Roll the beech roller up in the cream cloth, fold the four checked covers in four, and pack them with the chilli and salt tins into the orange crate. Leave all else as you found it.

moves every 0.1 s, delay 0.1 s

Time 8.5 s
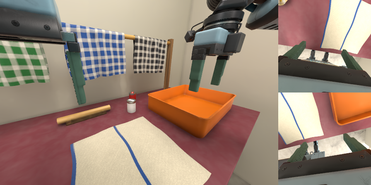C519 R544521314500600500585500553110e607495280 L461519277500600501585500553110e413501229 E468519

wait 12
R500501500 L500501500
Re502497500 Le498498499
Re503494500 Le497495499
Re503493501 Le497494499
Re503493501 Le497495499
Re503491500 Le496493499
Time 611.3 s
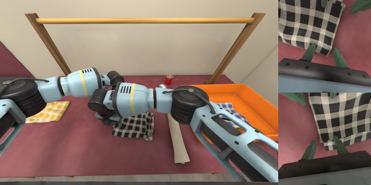C545 R465628311509599505597492479054e534563294 L470628338507599492403509521053e408557295 E500545

R500509500 L500508500
R500506500 L500506500
R499504500 L500505500
R500503500
L499503500
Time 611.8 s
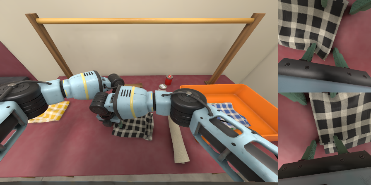C545 R465631312509599505597492479053e534565294 L470630338507599492403509521053e408558296 E500545

hold
hold
R501503500 L501503500
R503503500500500499494 L502503499499500500495
R504503499 L503503499499500499500
R505503499499500498494 L505503499499500498492e501499500
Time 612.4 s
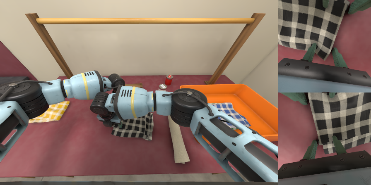C545 R465631311509599506597492479048e535565294 L471630338506599492402508520049e409558296 E500545

R506503499 L506502498
R506503499499500498493 L508502498499500497492
R507503499499500497500 L507502498499500496500
R506503499499500497493 L507502498499501496493
R507503499499500496500 L507502498499501496500
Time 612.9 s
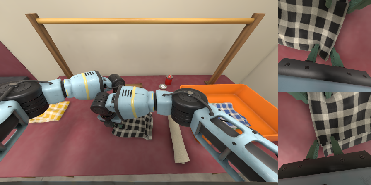C545 R467631311512599504597489479030e535565294 L472630337510599492403511520030e409558296 E500545

R507503500499500496493 L506502498499500496493
R507503500499500495500 L506502499499500496500
R507503500499500495492 L505502499499500496493
R507503499500500496500 L506502498499500496500
R507503499500500498492e501497501 L506502498499500497491
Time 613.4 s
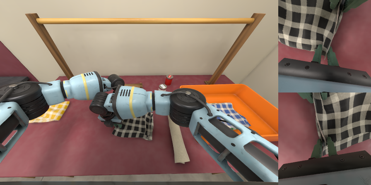C545 R469631311517598503596484479017e534565294 L474630337515598491403517520018e408559295 E500545

R506502500500500499492 L506501499499500499491
R504502500499500499495 L503501500500500500494
R502502500499500499495 L500501500500500500494
L499500501500500500495
hold
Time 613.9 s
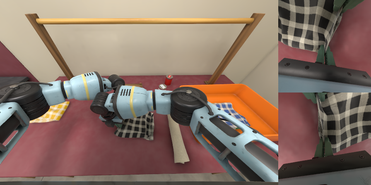C545 R470631311519598503596482479004e534564294 L476630336517598490404519520005e408560295 E500545

R500501500 L499501501
R500501499500500500490
L499501501500500500490
hold
hold
R501496499500500501500 L500496501500500501500
